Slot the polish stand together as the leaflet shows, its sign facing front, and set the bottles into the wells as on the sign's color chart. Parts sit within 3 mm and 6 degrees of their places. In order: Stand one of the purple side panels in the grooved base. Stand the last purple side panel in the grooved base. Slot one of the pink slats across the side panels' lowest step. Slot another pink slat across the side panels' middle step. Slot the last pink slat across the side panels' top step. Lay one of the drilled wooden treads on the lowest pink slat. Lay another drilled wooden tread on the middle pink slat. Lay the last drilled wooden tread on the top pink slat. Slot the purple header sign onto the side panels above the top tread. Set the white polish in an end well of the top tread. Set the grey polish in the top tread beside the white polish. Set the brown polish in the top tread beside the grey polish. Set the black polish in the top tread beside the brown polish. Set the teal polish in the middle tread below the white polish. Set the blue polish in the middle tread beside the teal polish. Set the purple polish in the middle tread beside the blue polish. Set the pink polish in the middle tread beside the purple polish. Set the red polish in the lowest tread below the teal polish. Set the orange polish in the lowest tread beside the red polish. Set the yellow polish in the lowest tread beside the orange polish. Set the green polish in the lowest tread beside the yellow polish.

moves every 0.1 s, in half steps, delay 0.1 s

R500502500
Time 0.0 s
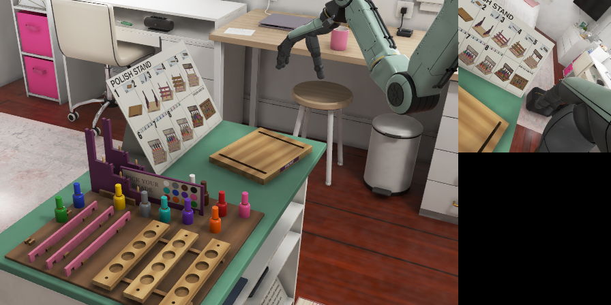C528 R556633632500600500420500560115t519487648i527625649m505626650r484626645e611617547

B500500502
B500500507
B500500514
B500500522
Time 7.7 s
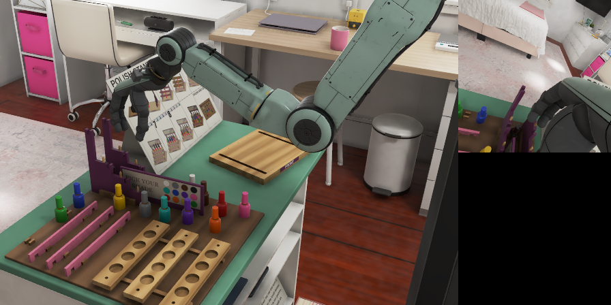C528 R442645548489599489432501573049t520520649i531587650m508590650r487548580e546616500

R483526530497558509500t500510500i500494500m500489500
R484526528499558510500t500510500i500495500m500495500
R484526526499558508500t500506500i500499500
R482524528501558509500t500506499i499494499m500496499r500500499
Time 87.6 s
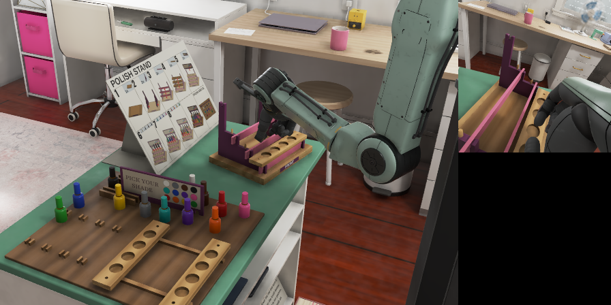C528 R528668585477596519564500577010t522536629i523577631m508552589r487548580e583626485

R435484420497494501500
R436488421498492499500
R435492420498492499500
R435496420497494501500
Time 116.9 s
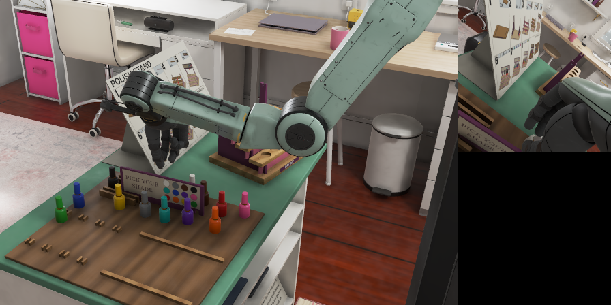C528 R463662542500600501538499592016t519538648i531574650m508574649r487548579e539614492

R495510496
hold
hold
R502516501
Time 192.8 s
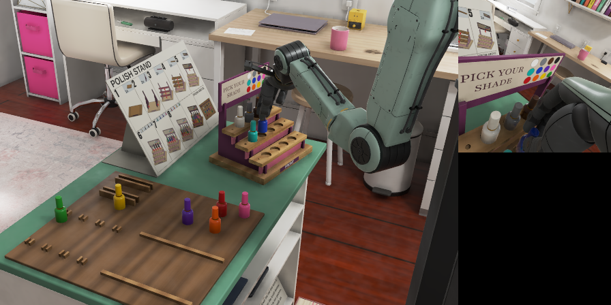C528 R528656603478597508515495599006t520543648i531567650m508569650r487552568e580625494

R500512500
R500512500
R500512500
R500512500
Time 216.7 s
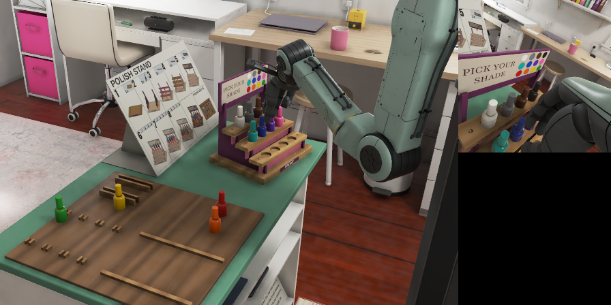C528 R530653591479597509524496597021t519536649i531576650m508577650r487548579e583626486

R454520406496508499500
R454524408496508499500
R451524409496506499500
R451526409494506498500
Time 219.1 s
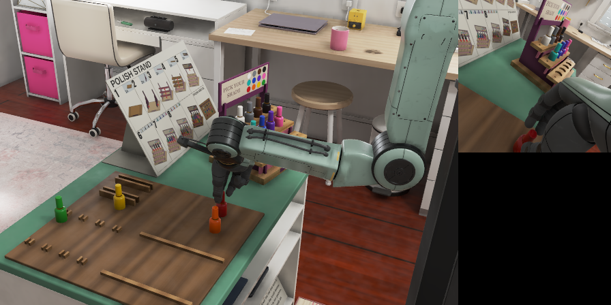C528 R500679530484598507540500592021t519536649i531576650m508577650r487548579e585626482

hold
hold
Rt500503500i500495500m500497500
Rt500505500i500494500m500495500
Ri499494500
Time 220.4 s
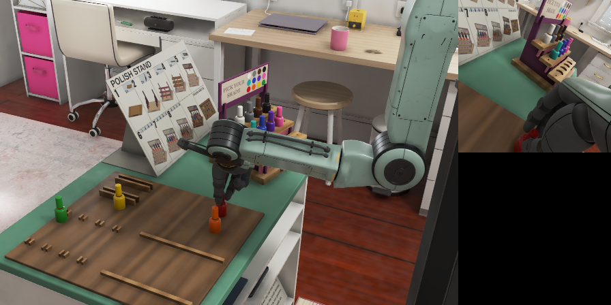C528 R500679530484598507540500592007t519541649i531567650m508568650r487548579e585626482

R500488500m500496498r500500496
R501480503r500500497
R505478510r500500497
R512478521r500501497
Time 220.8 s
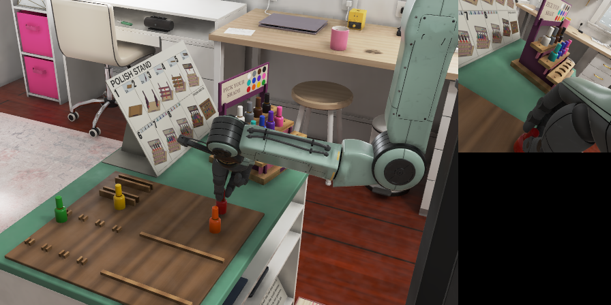C528 R500676531484598507540500592006t519543648i531567650m508568649r487548574e586626482

R520478534501502498500
R526480547r500501497
R531482562501500496500
R538478573r500501497
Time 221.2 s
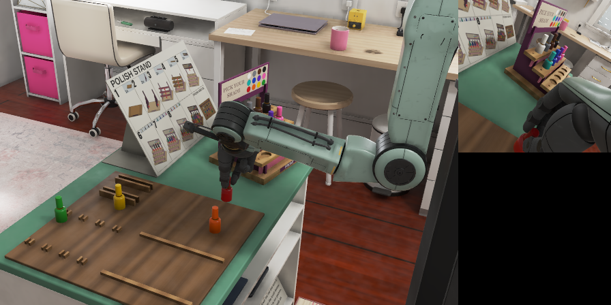C528 R504671538485599507541500591006t519543648i531567650m508568649r487549571e587626481

R544476581501500496500t501510497i498494498m500495498
R546476586503500497500t501511497i498493498r500502498
R548476589503500497500t502512497m500494498
R548478589504500495500
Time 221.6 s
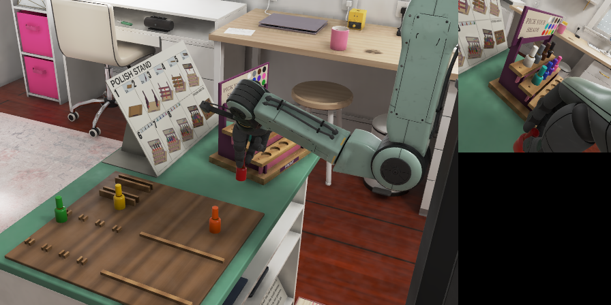C528 R514666556487599507540499592005t519543648i531567650m508568650r487551568e587626481

R548482589t502512496
R544486581503502497500i499492497
R536492572503502497500
R530500559503500497500
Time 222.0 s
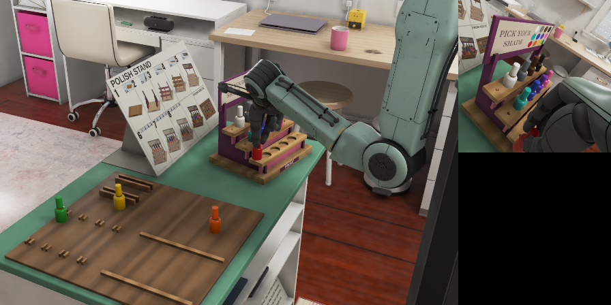C528 R524661575489599507540498592005t519543648i531567650m508568650r487552567e584626484

R524506546503500497500
R516512533
R511518518
R506514508
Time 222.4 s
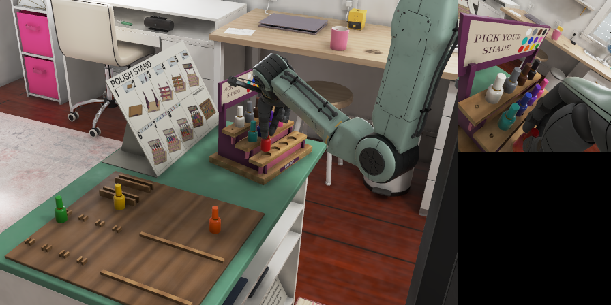C528 R530662586491599508540496592005t519543648i531566650m508568650r487552567e582626487

R501508503t501510497i498494498m499495497
R500504500503500499500t501508498i498495498m499496498
hold
hold
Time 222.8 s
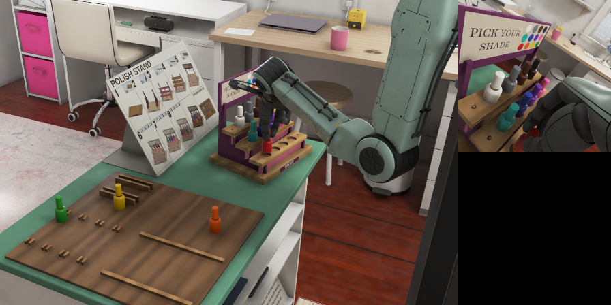C528 R531664587492599509540495591005t519543649i531567650m508567650r487552567e582626487

R500508500501500503500
R500514500501500504500
R500514500
R499512502
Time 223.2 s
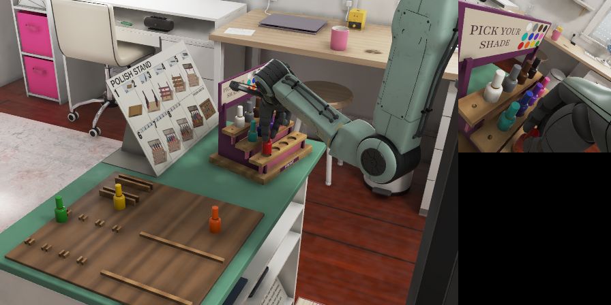C528 R531665587490599510540495591005t519542649i531567650m508567650r487552567e582626486

R500512500
R500512500
R500512500
R500510500
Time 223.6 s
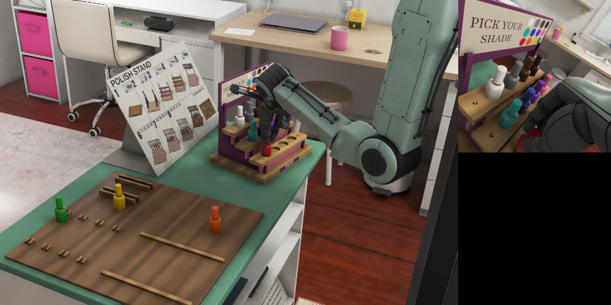C528 R531668587490599510540495591005t519542649i531567650m508567650r487552567e583626486

hold
R500504500
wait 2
Rt501504499i500497499m500498499
Rt500499500i500499500m500499500
Ri500501500m500501500
Rt500499500
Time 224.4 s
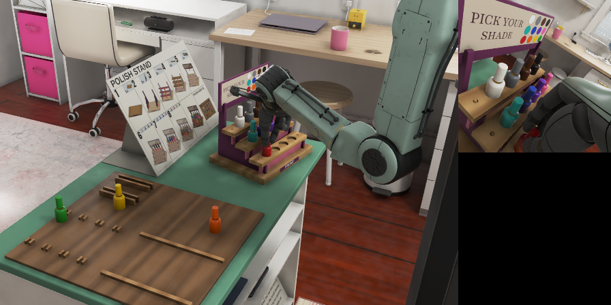C528 R531669587490599510540495591007t519541649i531568650m508568650r487552567e583626486

Ri500501500m500502500
Rt500499500i500502500m500502500
Rt500497500i499504500m500504500
Rm500504500
Rt500499500i500502500m500502500
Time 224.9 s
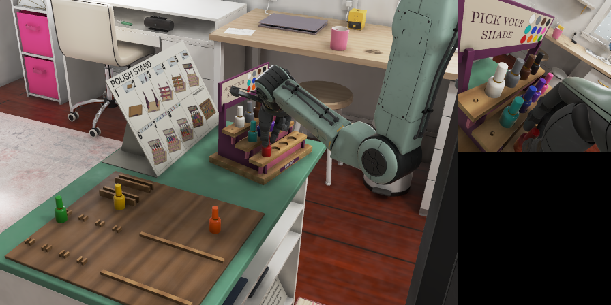C528 R531669587490599510540495591011t519540649i531570650m508570650r487552567e583626486

Ri500502500m500501500r500498505
R500494500t501498500i500504500m500503500r500497508
R500480500t501497500i500504500m500504500r500497508
R500472500r500499507
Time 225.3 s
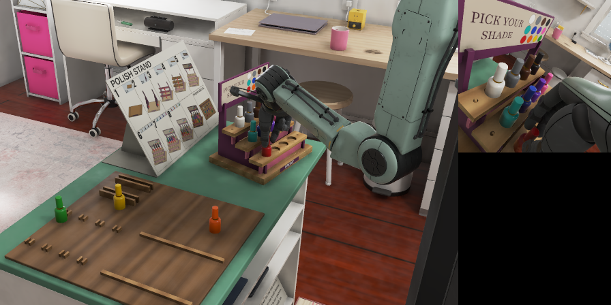C528 R531668587490599510540495591016t519538649i530574650m508573650r487550572e583626486

R501470498m501502500
R496474492r500500503
R491484482
R484492467501500503500r500500501
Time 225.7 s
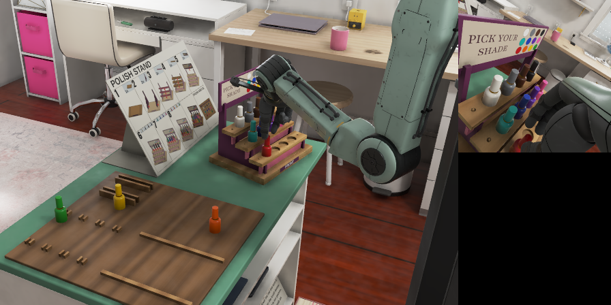C528 R530661586490599510540495591021t520536649i531576650m508577650r487548579e582626486

R479500450501500504500
R473504438501500504500
R467510425500500506500
R461512417500500506500
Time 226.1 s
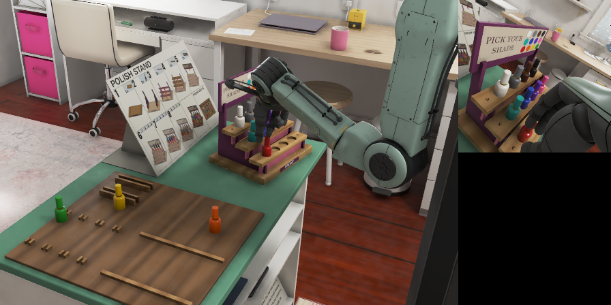C528 R526660576487599511540495591022t520536649i531576650m509577650r487548580e586626482

R459512412500500506500
R458512409497498508500
R459512410497498508500
R459512410499500508500
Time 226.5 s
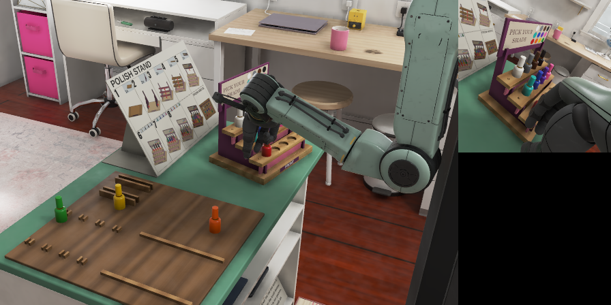C528 R517662556482598512541496591022t520536649i531576650m509577650r487548580e592626479

R458514409499500508500
R457516411498498506500
R457516411498498506500
R460514414497500508500
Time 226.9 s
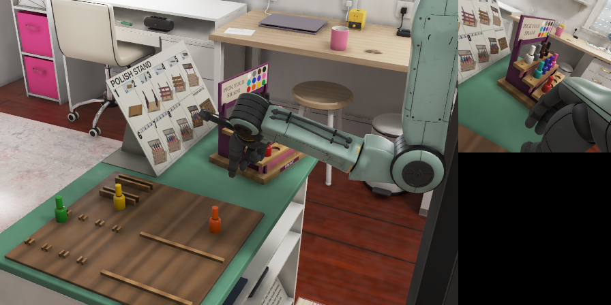C528 R506665534477596513541497591022t520536649i531576650m509577650r487548580e594626480

R464512422
R470514434496498505500
R475516449498498506500
R483516464
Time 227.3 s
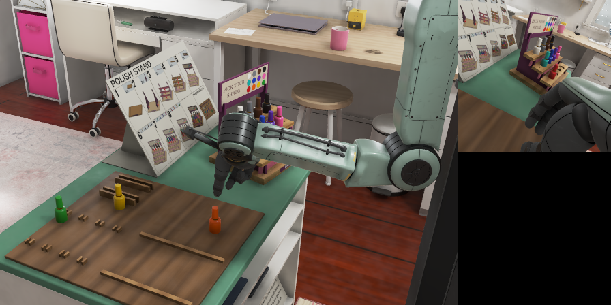C528 R499667519473595513541499591022t520536649i531576650m509577650r487548580e591626482

R488518479
R493518489
hold
hold
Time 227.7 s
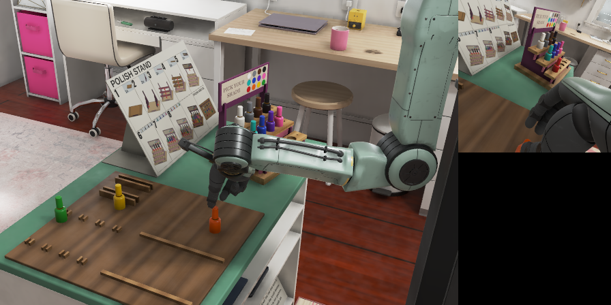C528 R496670513472595513540499591022t520536649i531576650m509577650r487548580e589626482

hold
R500514500
R500528500
R500534500
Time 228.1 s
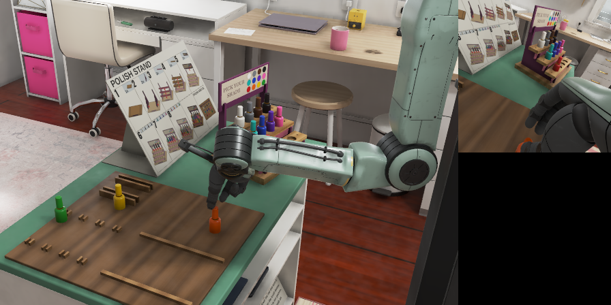C528 R496671513472595513540500592022t520536649i531576650m509577650r487548580e589626482

R500534500
R500528500
R500520500
R500512500
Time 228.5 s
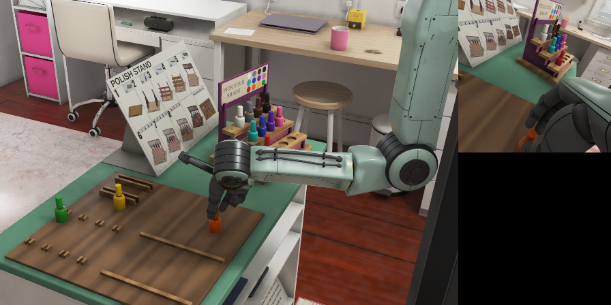C528 R496678513472595513540500592022t520536649i531576650m509577650r487548580e590626482

hold
hold
Rt500502500i500498500m500499500
Rt500505500i500494500m500495500
hold
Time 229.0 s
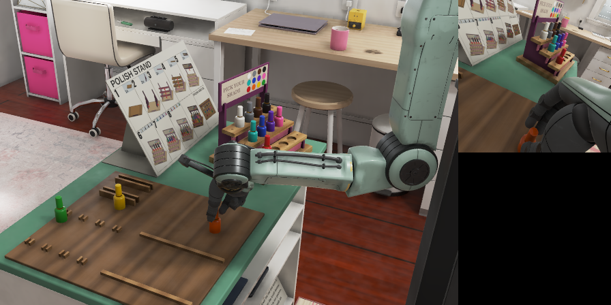C528 R496679513472595512540500592021t520536649i531576650m509577650r487548580e590626482

Rt500505500i500494500m500495500
Rt500504500i500494500m500495500
Rt500504500i500494500m500495500
Rt500499500i500499499m500495500
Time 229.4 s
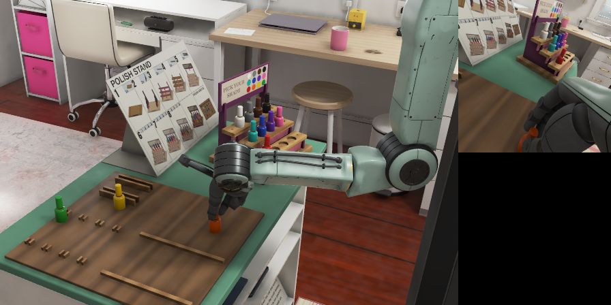C528 R496679513472595512540500592009t520541649i531569651m509571650r487548580e590626482

Rt500504498i499497498m499499499
Rt501510497i499496498m499498498r500500497
Rt501514496i499494499m499497498r500500496
R500500500t501510498i499495499m500497499
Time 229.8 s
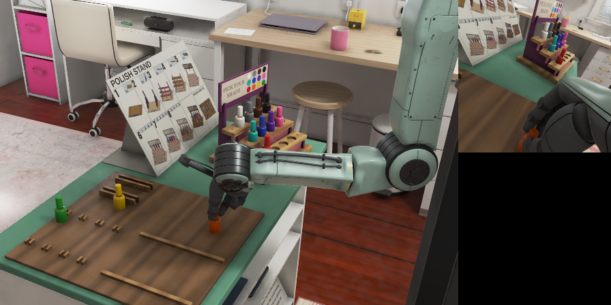C528 R496679513472595512540500592007t520542648i531567650m508569650r487548579e590626482

R501492498m500496498r500500497
R502484501r500500497
R504482508r500500497
R507480515498500499500t501509497r500501497
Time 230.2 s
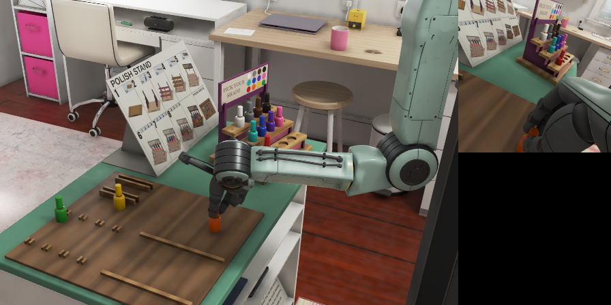C528 R496677513472595512540500592006t519543649i531567650m508569650r487548574e590626482

R514480526499498497500i499494498r500501497
R521480537499498496500r500501497
R527478550498498495500m500495498r500501497
R535478563498496495500t502510497
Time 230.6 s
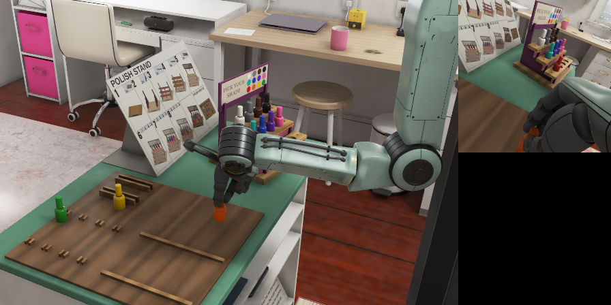C528 R500672520474596510539501592006t519543648i531567650m508570650r487550570e593626481

R542478574500496494500r500501498
R546476582500496494500t502512496i498493497m500494497r500502499
R549478585500494494500
R550478583503494492500
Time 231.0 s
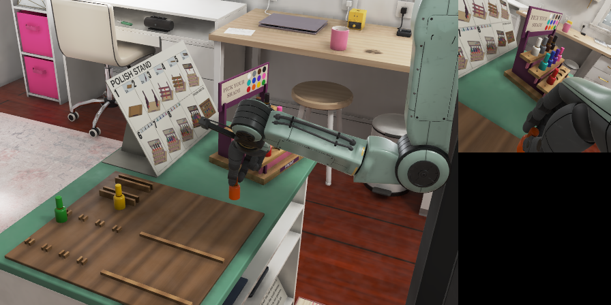C528 R509667535478597508536501593005t519543648i531567650m508570650r487551568e597626479

R552478582505494493500
R557480579506494496500
R562482579505494498500
R563484575503494497500
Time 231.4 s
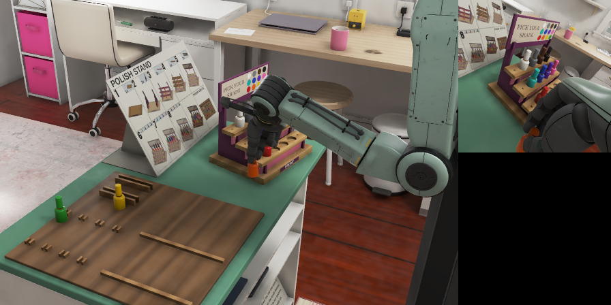C528 R521662553481598507531499595005t519544648i531567650m508569650r487552568e598625474

R563486575503494497500
R558488575505492498500
R552494577505492498500
R540500580504492499500
